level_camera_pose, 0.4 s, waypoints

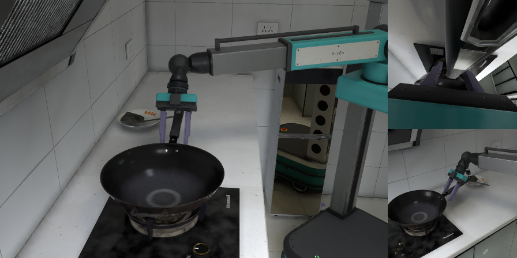R -61 589 1133, -6 80 -59, 99 -1 -10, 63. Camera 719, 0 43 91, 100 -1 0
R485647533494580441599499490063

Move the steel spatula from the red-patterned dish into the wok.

R485646534495581441599499490066
